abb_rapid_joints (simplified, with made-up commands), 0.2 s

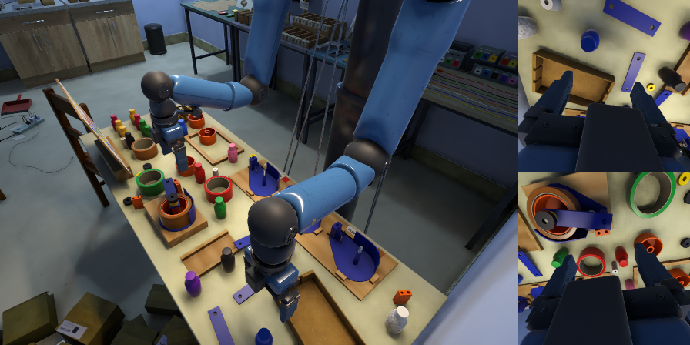R joints -2 8 107 0 -115 2, 472 -202 161, 0 0 -100, 0 -100 0, 94. L joints 8 13 95 0 -107 -8, 506 273 126, 0 0 -100, 0 -100 0, 94. Torso joints 780. Base. Camera 698 482 694, -47 -59 -66, -78 62 0
T_ROB_R: MoveAbsJ [-2.0,8.2,107.1,0.0,-115.1,2.0], v10, fine, tool0;
T_ROB_R: g_MoveTo 94.0;
T_ROB_L: MoveAbsJ [7.7,12.7,94.7,0.0,-107.5,-7.7], v10, fine, tool0;
T_ROB_L: g_MoveTo 94.0;
Set_torso [779.5];
Set_base [0.0,0.0,0.0];

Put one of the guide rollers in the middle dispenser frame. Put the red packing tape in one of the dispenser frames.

T_ROB_R: MoveAbsJ [-3.3,6.3,106.7,0.0,-112.8,3.3], v40, fine, tool0;
T_ROB_R: g_MoveTo 54.0;
T_ROB_L: MoveAbsJ [8.7,13.8,91.5,0.0,-105.3,-8.7], v80, fine, tool0;
T_ROB_L: g_MoveTo 54.0;
